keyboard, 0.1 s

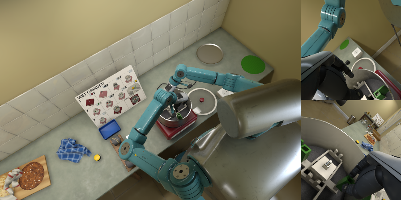R 36 1080 542, 0 100 1, -82 0 -58, 3, tips 15 36 124, 16 62 125, 7 45 63. L 104 968 441, 1 100 0, -83 1 -56, 21, tips 15 -22 125, 15 -72 126, 7 -44 74. Base. Camera 1289, -6 89 44, 100 7 0

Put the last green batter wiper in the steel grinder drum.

R> f4 x3
